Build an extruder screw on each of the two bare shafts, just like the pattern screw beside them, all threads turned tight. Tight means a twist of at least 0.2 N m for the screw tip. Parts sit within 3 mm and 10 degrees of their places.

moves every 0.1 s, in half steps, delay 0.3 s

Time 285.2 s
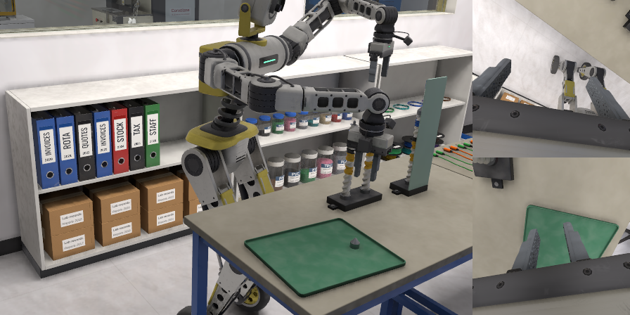C521 R593652595500600500586500449036e521596599 L629609730500600500444500417110e596549795

R481562436500462500500
R481560436500464500500
R483552438500468498500
R485540448500476498500
R487526462500484500500
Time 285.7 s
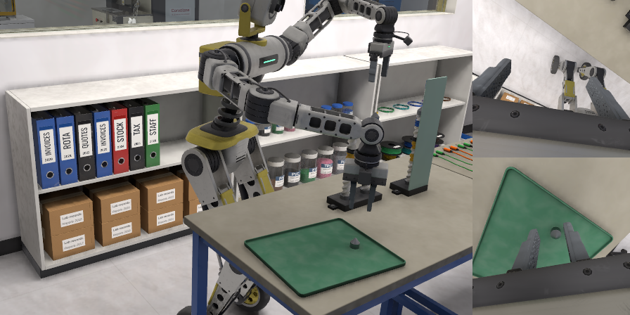C521 R588668579500600500598500481036e520603600 L629609730500600500444500417110e596549795

R494514478498492500500
R498506490
hold
R500500500500500500500
hold
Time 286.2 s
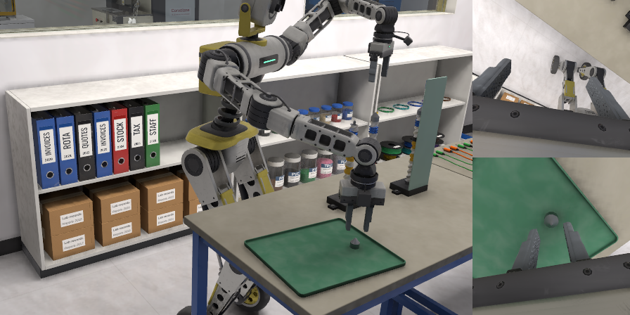C521 R585675570500600500600500494036e522606601 L629609730500600500444500417110e596549795

hold
R500520500
R500542500
R502550502
R502546500
R502534500
R500522500
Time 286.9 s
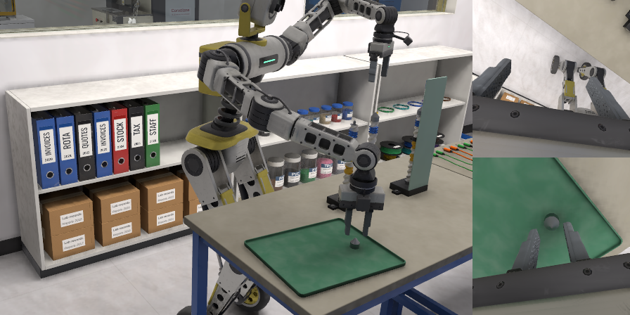C521 R585681570500600500600500494036e524609604 L629609730500600500444500417110e596549795

R500508500
hold
hold
R500500500500498500464
hold
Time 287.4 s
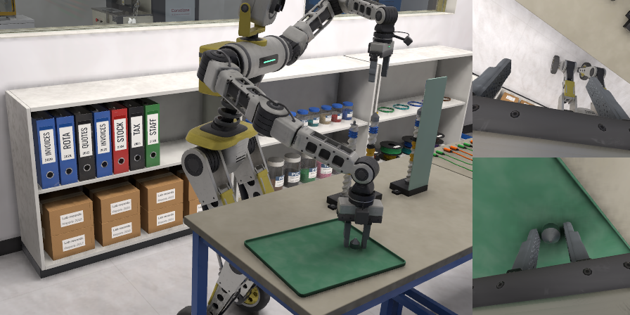C521 R586687570500600500600500494036e526612606 L629609730500600500444500417110e596549795

R500500500500500500500
hold
R500498500
R500488500
R500472500
R500452506
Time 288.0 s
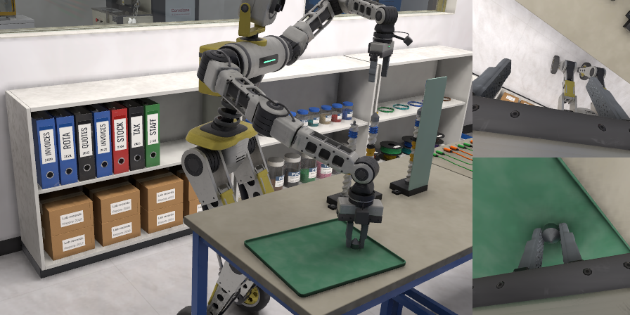C521 R586687570500600500600500495024e526612606 L629609730500600500444500417110e596549795

R502434518500498500500
R505422532500490500500
R507416542502480500500
R507420544502472500500
R505428540500466502500
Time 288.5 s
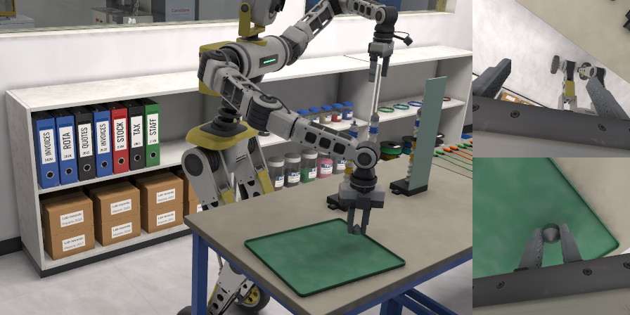C521 R586673574500600499600500498024e520605600 L629609730500600500444500417110e596549795

R505436538500464502500
R507442536502464500500
R505446534502464500500
R505448534500464500500
R505448534500462500500
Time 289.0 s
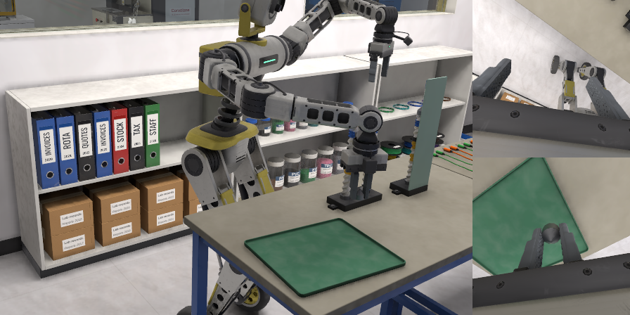C521 R588654584500600500596500528024e517596597 L629609730500600500444500417110e596549794

R505452534500462500500
R507454534500464500500
R507454534500464502500
R505456534500464502500
R505456536500464500500
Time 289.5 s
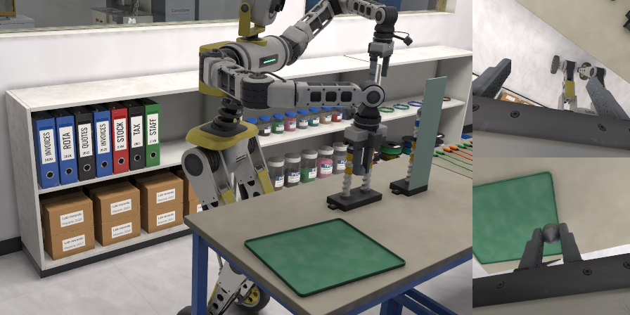C521 R589641594501600500581500559024e517590597 L629609730500600500444500417110e596549794

R505458538502464500500
R507458538502464500500
R507460540500464500500
R507462544500464500500
R507462546500464500500
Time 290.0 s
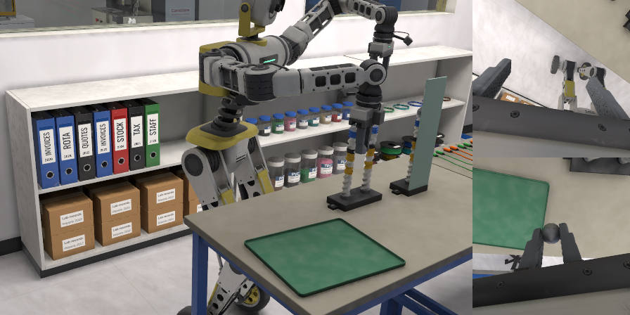C521 R590629603500600500556500583024e519585599 L629609730500600500444500417110e596549794

R507464546500464500500
R509466552500464500500
R507470556500464500500
R509476564500462500500
R509482568500464500500
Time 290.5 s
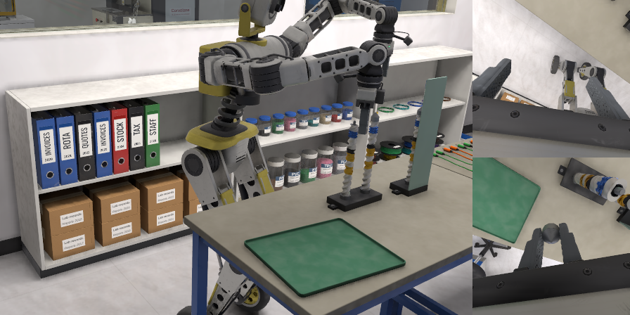C521 R592620614500600500528500596024e522582601 L629609730500600500444500417110e596549794

R509492566500468500500e524488520
R509500560500474500500
R507506548502482500500
R505508534502488500500
R502506518500492500500
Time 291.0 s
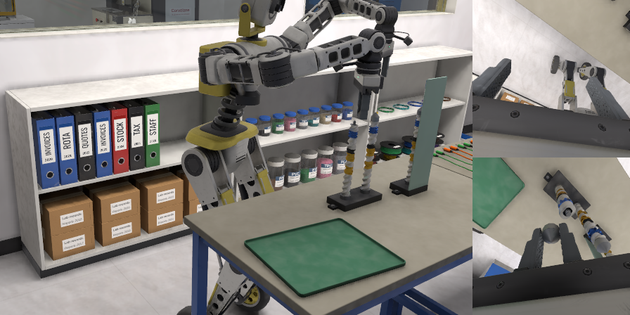C521 R595616633500600499494501600024e530578606 L629609730500600500444500417110e596549794

hold
hold
hold
R490500498
R480502496
R478506496
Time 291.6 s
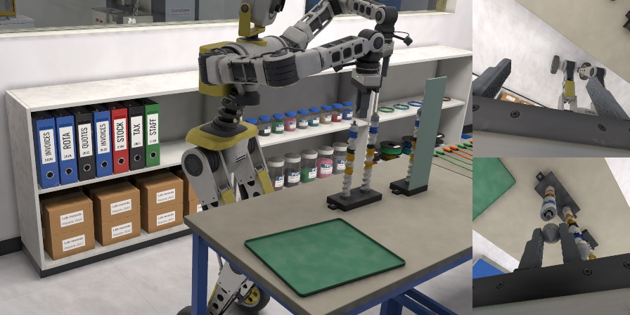C521 R595617638500600500487500599024e532578608 L629609730500600500444500417110e596549794

R486508498
R494512500
R498514500
R500518500
R500520500500508500500
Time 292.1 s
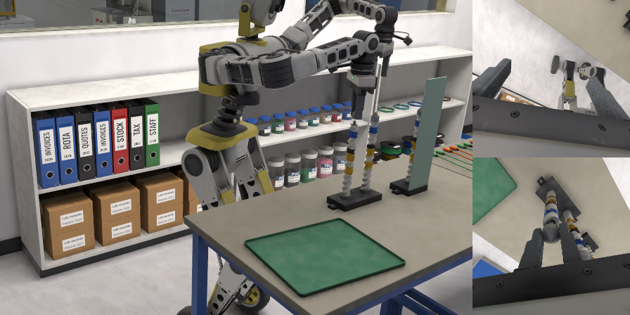C521 R591618637500600500488500599024e529580605 L629609730500600500444500417110e596549795

R500514500500544500500
R500504500500584500500
R502504500500606500500
R502504500500610500500
R502504500500610500500
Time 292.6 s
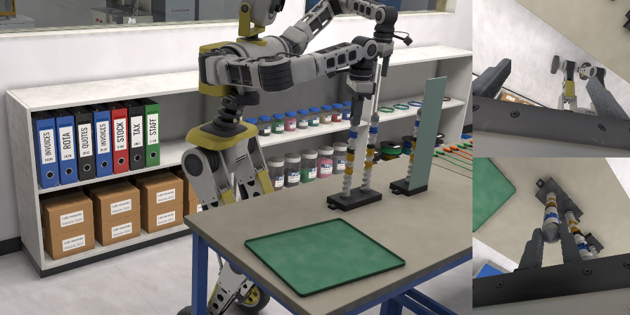C521 R591622637500600500510500600024e528581605 L629609730500600500444500417110e596549795

R502504500500608500500e494490498
R502504500500608500500
R502504500500610500500
R502502500500610500500
R502502500500610500500
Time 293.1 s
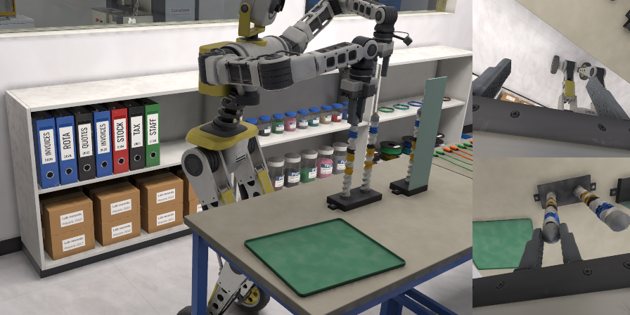C521 R591622637500600500584500554024e528580605 L629609730500600500444500417110e596549794

R502502500500610500500
R502502500500610500500
R502502500500610500500
R502502500500610500500e494484500
R502502500500610500500
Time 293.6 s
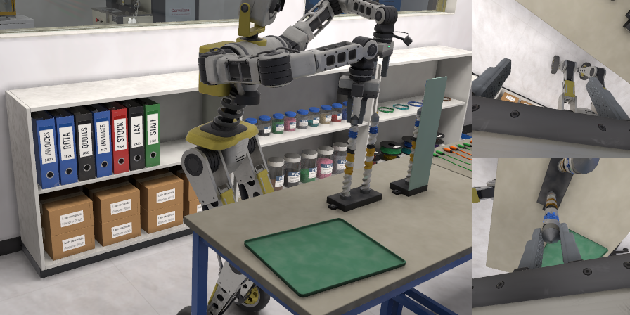C521 R591622637500600500591500458024e528578605 L629609730500600500444500417110e596549795

R502502500500610500500
R502502500500608500500
R502502500500608500500
R502502498498608500500
R502502498498608500500
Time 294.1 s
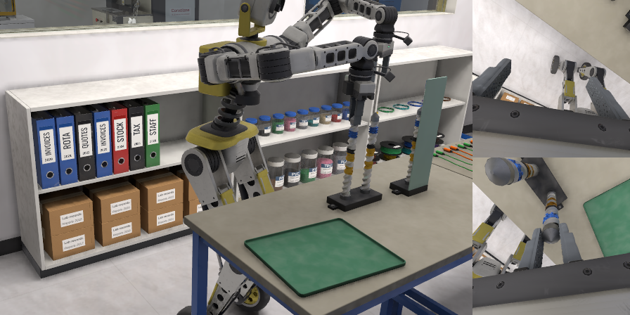C521 R591622637500600500502500400024e527574605 L629609730500600500444500417110e596549795

R502502498500610500500
R502502498500610500500
R502502498500608500500
R502502498498608500500
R502502498498610500500e498480506
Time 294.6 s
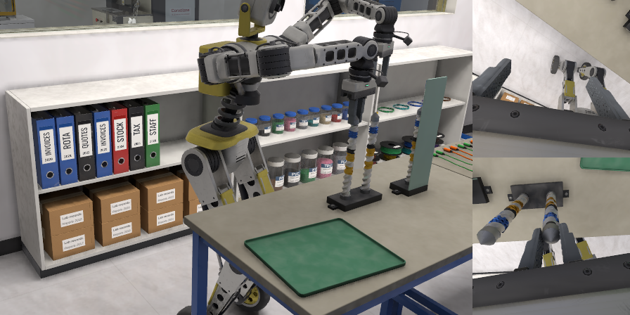C521 R591622637500600500422500437024e527572605 L629609730500600500444500417110e596549795

R502502498500610500500
R502502498500608500500
R502502498500600500500
R502502498500564500500
R502502498500524500500
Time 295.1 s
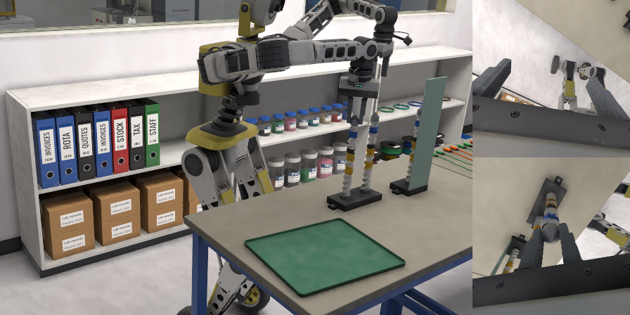C521 R591622637500600500409500542024e526568607 L629609730500600500444500417110e596549795

hold
hold
R502502498500500500510
hold
hold
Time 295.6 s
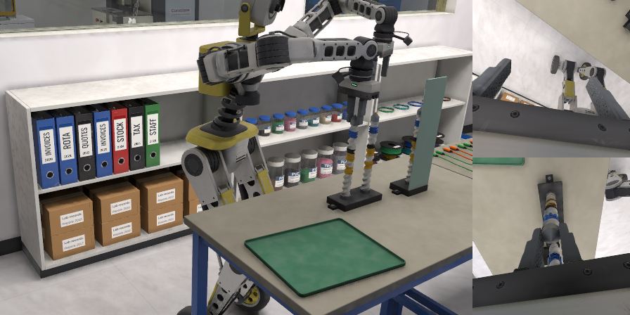C521 R591622637500600500432500573024e526567607 L629609730500600500444500417110e596549795

hold
R500500502500474500500
R500500502500430500500
R500500500500400500500
R500500498500390500500
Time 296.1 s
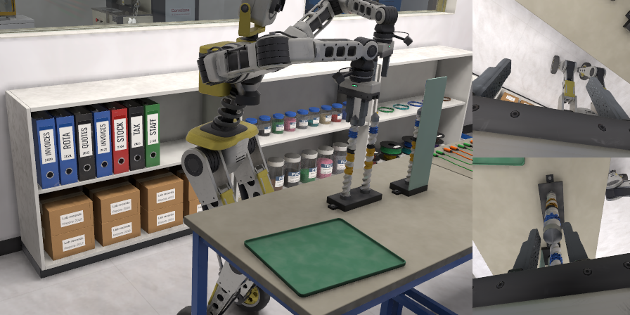C521 R591622637500600500430500572034e526567607 L629609730500600500444500417110e596549795

R500500500500390500500
R500500500500390500500
R500500500500388500500
R500500500500388498500
R498500500500390500500e500506498
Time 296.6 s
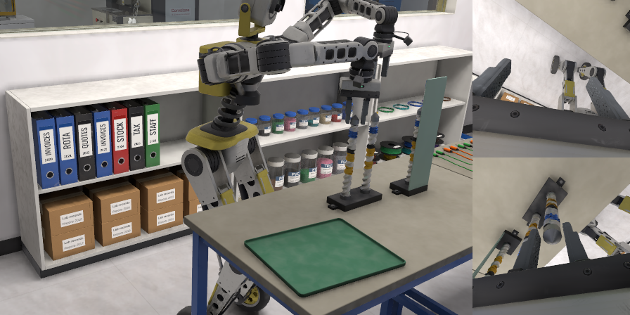C521 R591622637500600500401500487034e527571606 L629609730500600500444500417110e596549795

R500500500500390500500
R500500500500388500500
R500500500500388500500
R500500500500390500500
R500500500500390500500
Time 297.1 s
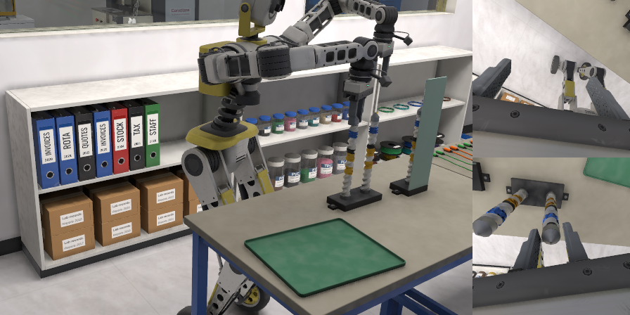C521 R591622637500600500461500408034e527574605 L629609730500600500444500417110e596549795

R500500500500388500500
R500500500500388500500
R500500500500390500500
R500500500502390500500e500500500
R500500500502388500500
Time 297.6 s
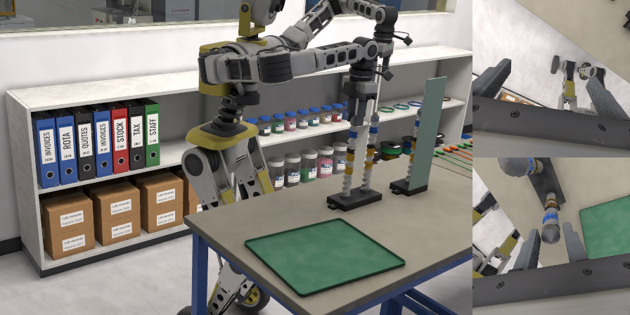C521 R591622637500600500560500420034e528577605 L629609730500600500444500417110e596549795

R500500500500388500500
R500500500500390500500
R500500500500390500500
R500500500500388500500
R500500500500388500500
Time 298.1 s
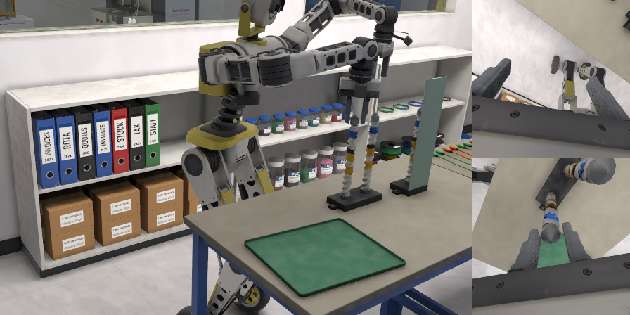C521 R591622637500600500599500510034e528579605 L629609730500600500444500417110e596549795

R500500500500390500500
R500500500500390500500
R500500500500388500500
R500500500500388500500
R500500500500414500500
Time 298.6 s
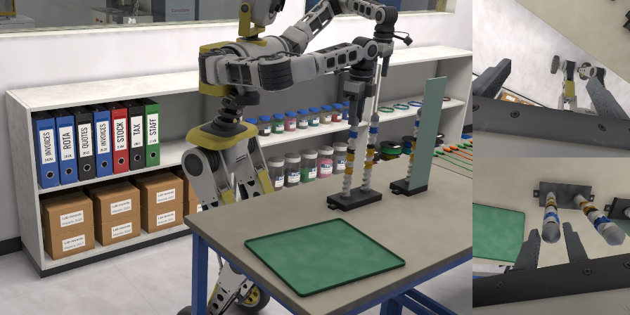C521 R591622637500600500542500591034e528581605 L629609730500600500444500417110e596549794

R500500500500458500500
hold
hold
R500500500500500500466
hold
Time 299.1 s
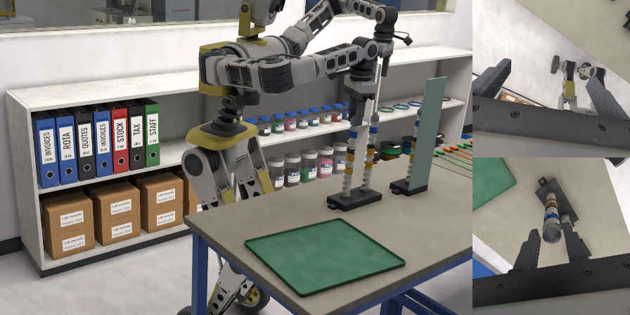C521 R591622637500600500474500596034e529582605 L629609730500600500444500417110e596549794

hold
hold
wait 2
R500500500500546500500
R500500500500592500500e498488500
R500500500500610500500
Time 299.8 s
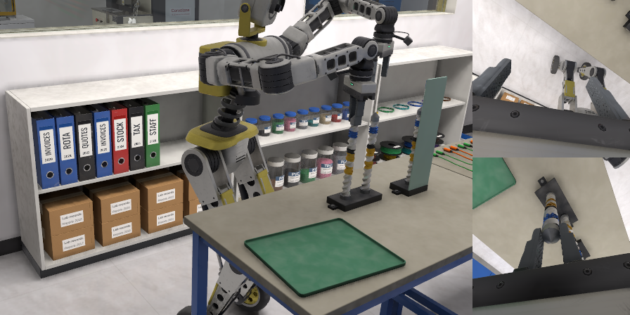C521 R591622637500600500473500596024e529582605 L629609730500600500444500417110e596549795

R500500500500612500500
R500500500500610500500
R500500500500610500500
R500500500500612500500
R500500500500612500500
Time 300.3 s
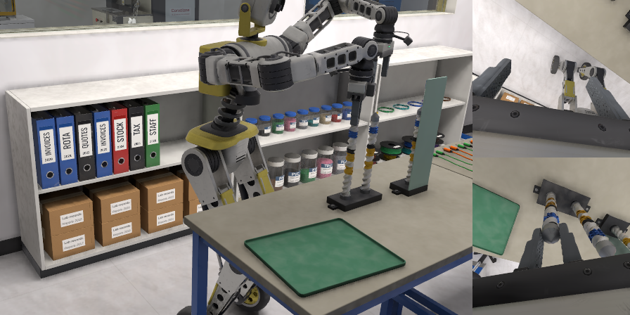C521 R591622637500600500555500584024e528580605 L629609730500600500444500417110e596549794

R500500500500610500500
R500500500500610500500
R500500500500610500500e498484502
R502500500500612500500
R502500500500612500500
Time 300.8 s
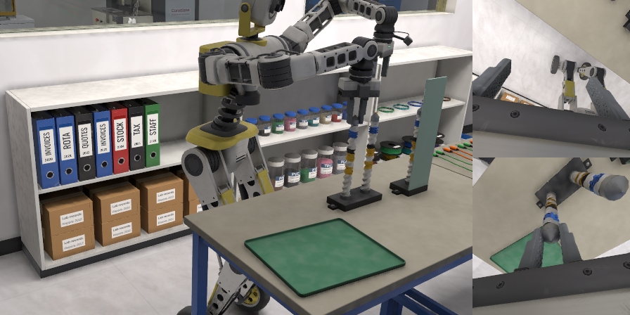C521 R591622637500600500600500497023e528579605 L629609730500600500444500417110e596549794

R502500500500610500500
R502500500500610500500
R502500500500612500500
R502500500500612500500
R502500500500610500500
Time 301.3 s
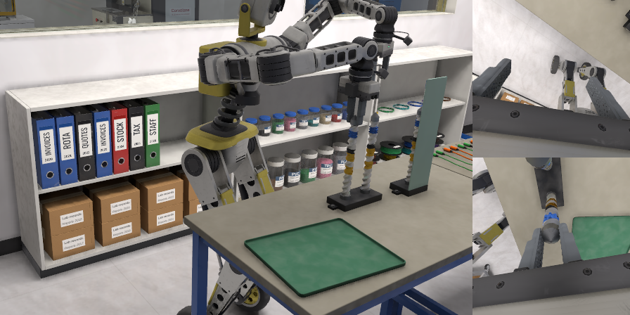C521 R591622637500600500557500418023e527576605 L629609730500600500444500417110e596549795

R502500500500610500500
R502500500500612500500
R502500498500612500500e500484504
R502500498500610500500
R502500498500610500500
